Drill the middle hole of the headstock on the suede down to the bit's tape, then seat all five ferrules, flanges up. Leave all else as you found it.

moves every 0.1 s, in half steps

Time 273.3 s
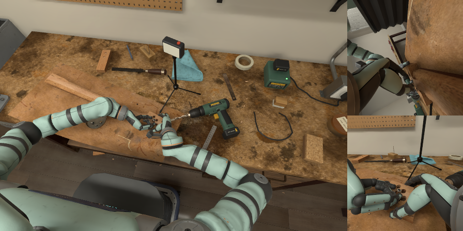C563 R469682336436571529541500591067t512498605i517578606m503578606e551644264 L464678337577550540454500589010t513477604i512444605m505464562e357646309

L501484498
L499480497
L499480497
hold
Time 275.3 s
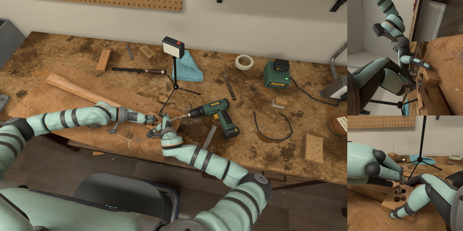C563 R469682336436571529542500591067t512498605i517578606m503578605e551644264 L465672337551576541415539535010t513477604i512444605m505464562e353643310

Rt501525500 L503496499475474500500
L503498499475474500500
L500498500475474500500
L500498500475474500500
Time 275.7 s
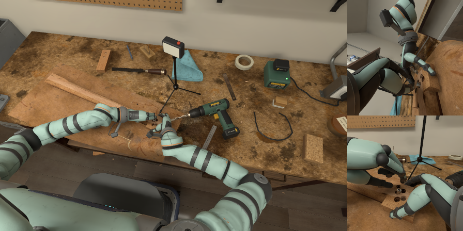C563 R469682336436571529541500591067t512498605i517578606m503578605e551644264 L465672338544583534410544509010t513477604i512444605m505464562e356652304

L500498500475474500500
L502498501475474500500
L503498499475474500500
L501498498474474501500
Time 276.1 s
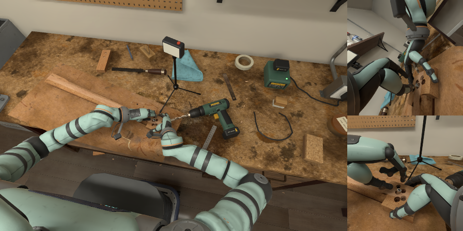C563 R469682336436571529541500591067t512498605i517578606m503578605e551644264 L465673338538589524412543479010t513477604i512444605m505464562e361658298

L500498500477476501500
L502500501477476501500
L502498501475474500500
L500498500477476501500
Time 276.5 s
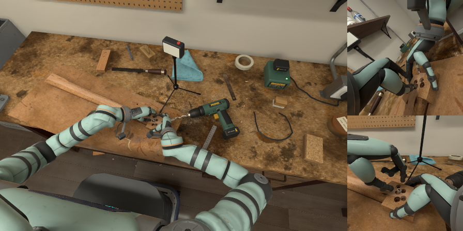C563 R469682336436571529541500591067t512498605i517578606m503578605e551644264 L466673338534593513418536455010t513477604i512444605m505464562e367662295

L498498499486486501500
L499498497
hold
hold
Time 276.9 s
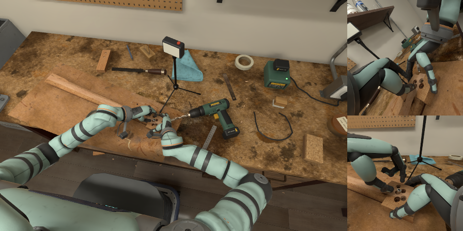C563 R469682336436571529541500591067t512498605i517578606m503578605e551644264 L466673338533594509421532448010t513477604i512444605m505464562e369663294

Li500499500
Lt512497501i500490501m500500505
Lt533480494i499468497m499491527
Lt541464481i505450487m497456543
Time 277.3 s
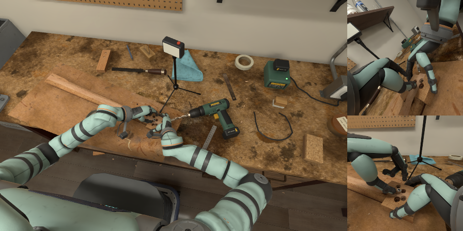C563 R469682336436571529541500591067t512498605i517578606m503578605e551644264 L466673338533594509421532448012t527472605i512432606m505464572e369663295

Lt530453467i507453481m497419524
Lt503452463i508470483m500419495
Lt492469475i506487490
Lt493488490m501488492
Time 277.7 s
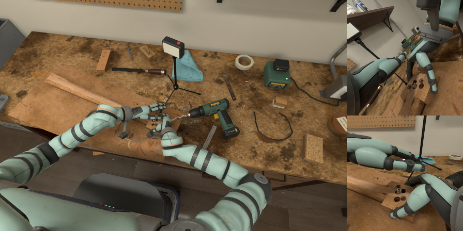C563 R469682336436571529541500591067t512498605i517578606m503578605e551644264 L466673338533594509421533448024t554418565i520384587m503377591e369663295

Lt500502502i499506505m500505504
Lt498512509i493530519m499539516
Lt489523511i492557521m500574499
Lt478532506i496565511m502573472
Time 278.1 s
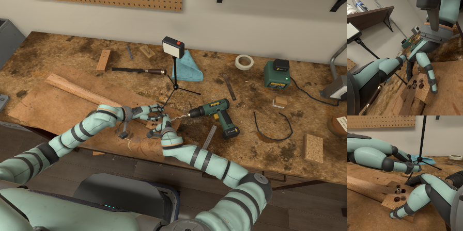C563 R469682336436571529541500591067t512498605i517578606m503578605e551644264 L466673338533594509421533448000t547427573i515412604m503418605e369663295

Lt472535496i499544501m502545460
Lt480524493m502515473
Lt487515494
Lt495506498i500503499m500501495
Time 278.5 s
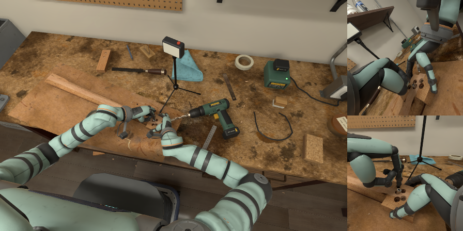C563 R469682336436571529541500591067t512498605i517578606m503578605e551644264 L466673338533594509421533448000t521460569i514456605m505463566e369663295

L498498499t497503499i501504499
L502506501
L503512502i501504499m500500499
L503512502
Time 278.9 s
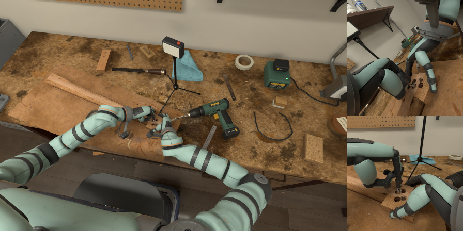C563 R469682336436571529541500591067t512498605i517578606m503578605e551644264 L466675339533594509421533448000t518462568i515460604m505463563e369663294

L503510502i500501500
L502506501i499499500
L497504498
L494502494
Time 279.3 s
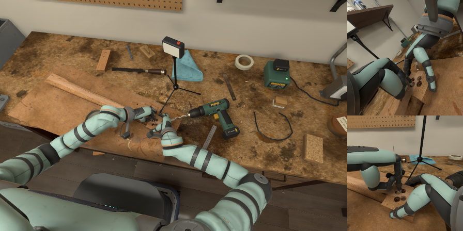C563 R469682336436571529541500591067t512498605i517578606m503578605e551644264 L466677339533594509421533448000t518463568i515461604m505463563e369663294

L491500492
L488498493i500498501
L490498494
L494498494
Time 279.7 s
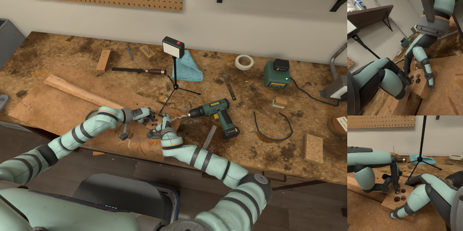C563 R469682336436571529541500591067t512498604i517578606m503578605e551644264 L465677338533594509421533448000t518463568i515459605m505463563e367663293

hold
Li500501500
Li500502499
hold
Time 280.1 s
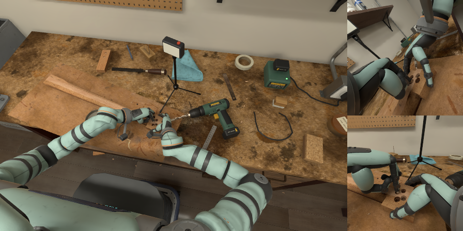C563 R469682336436571529541500591067t512498604i517578606m503578605e551644264 L464677338533594509421533448000t518463568i514458605m505463563e367663293

hold
L498502499i500503499
L500504500
L501506498
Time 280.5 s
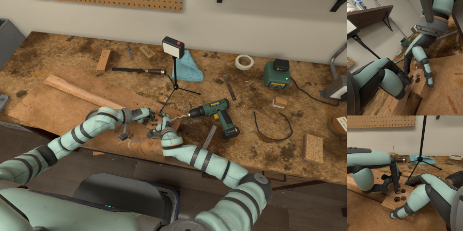C563 R469682336436571529541500591067t512498604i517578606m503578605e551644264 L465678338533594509421533448000t518463568i514460604m505463563e367663293

L501508498
Li500501500
hold
Rt503525500 Li499500500
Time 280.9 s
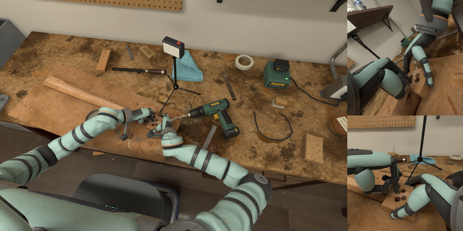C563 R469682336436571529541500591067t511498604i517578606m503578605e551644264 L465678338533594509421533448000t518463568i515461604m505463563e367664293

hold
Li500499500
L503506499
L504508500
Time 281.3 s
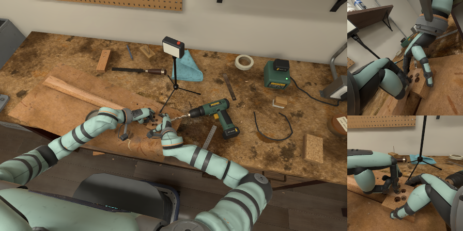C563 R469682336436571529541500591067t511498604i517578606m503578605e551644264 L465678338533594509421533448000t518463568i515462604m505463563e368664293

Rt504526500 L506508501
L506510501i499498501
hold
Li499497501
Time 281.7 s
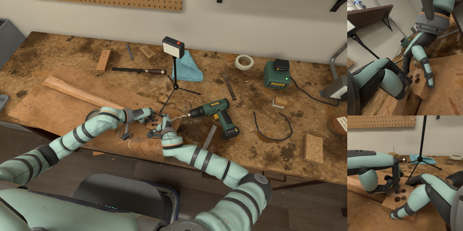C563 R469682336436571529541500591067t511498604i517578606m503578605e551644264 L466679339533594509421533448000t518463568i515465603m505463563e368664293

Li499495502
Li499494502
L503508499
Rt505526500m500490500 L504510500i499493502
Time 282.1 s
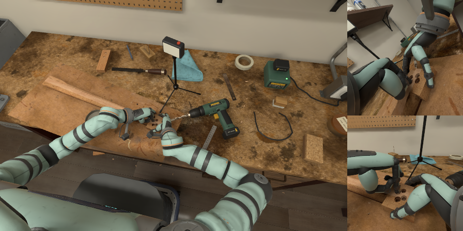C563 R469682336436571529541500591067t511498604i517578606m503578605e551644264 L466679339533594509421533448000t518463568i515465603m505463563e369663293

L506512501
L508514502
L508516502i498491503
Li498490504
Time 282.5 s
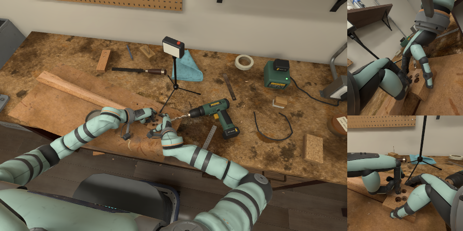C563 R469682336436571529541500591067t511499605i517579606m503579606e551644264 L467680339533594509421533448000t517464568i516466602m505463563e369664293

Li498489504
Li498488504
Li497485505
hold
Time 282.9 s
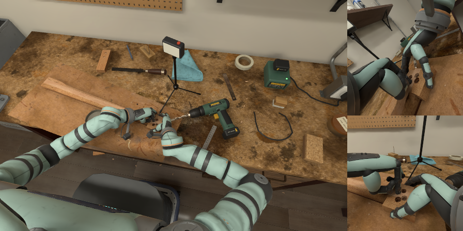C563 R469682336436571529541499591067t512499605i517579606m503579606e551644264 L467679339533594509421533448000t518463568i516466602m505463563e369663293

Li497484505
Li497482505
Li497481505
Li496481505
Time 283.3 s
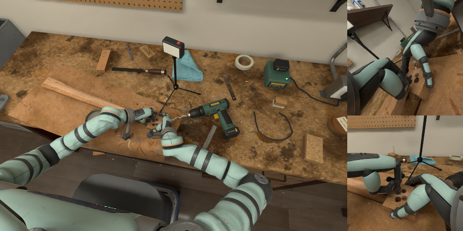C563 R469682336436571529541499591067t511499605i517579606m503579606e551644264 L466679339533594509421533448000t518463568i515465603m505463563e369663293

hold
Li496481505
L506512501i496480505
L506514501i496479505
Rt506525500i500480500m500489499 L505516503
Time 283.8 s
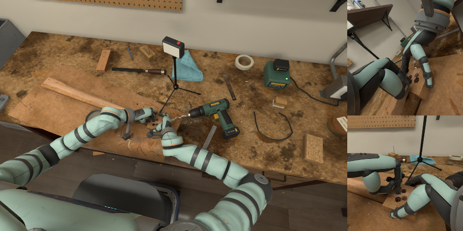C563 R469682336436571529541499591067t511499605i517579606m503579606e551644264 L466680339533594509421533448000t518463568i515465602m505463563e369663293

L507518504i496477505
L507520504
Li496476506
Li496475506
Li496474506
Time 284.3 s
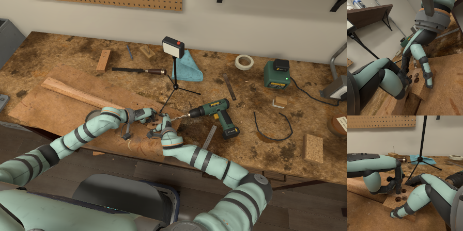C563 R469682336436571529541499591067t511500605i517579606m502579606e551644264 L467680339533594509421533448000t518463568i516466602m505463563e369663293

Li495473506
L506516501i495472506
L501502498i495471506
L496486495
L495468497i495473504
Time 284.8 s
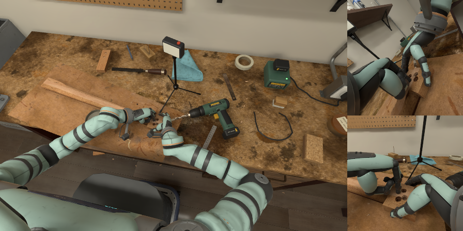C563 R469682337436571529541500591067t512499605i517579606m503579606e551644264 L466678339532594509421532448000t518463568i513450607m505463563e369663293

Ri500478500 L493446496i496475503
L487442490i501509499
L485448489i502517498
L490468494i503517497
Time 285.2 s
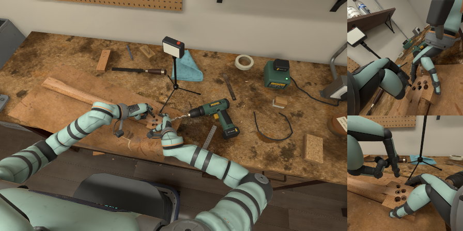C563 R469682336436571529541500591067t514498605i517578606m503578606e551644264 L463667338533594509421533448000t518463568i513452607m505463563e367661296

L497488498i502510498
hold
hold
Rt502525500i499480500
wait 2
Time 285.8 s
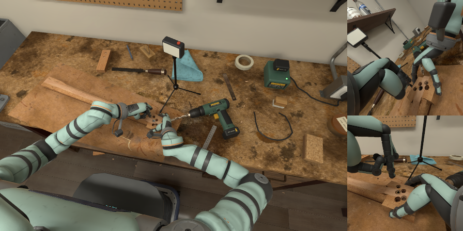C563 R469682336436571529541500591067t513498605i517578606m503578606e551644264 L463667338533594509421533448000t518463568i515460605m505463563e367661297

hold
L509520500
L514540503
L511542501
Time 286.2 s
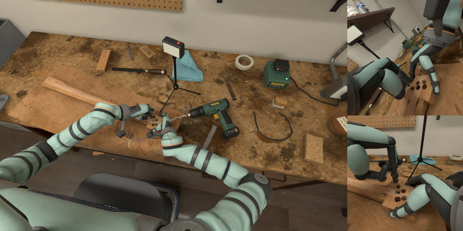C563 R469682336436571529541500591067t513498605i517578606m503578606e551644264 L465672338533594509421532448000t518463568i515460605m505463563e368662296

Rt501525500i500481500m501490499 L503536499e505514480
L499526497e503510483
L498516499
L498508499
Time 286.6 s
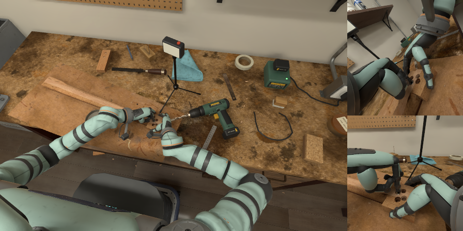C563 R469682336436571529541499591067t513498605i517578606m503578606e551644264 L466678339533594509421533448000t518463568i515460605m505463563e369664293

L499504497
hold
hold
L498498499
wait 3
L499500497i499499500
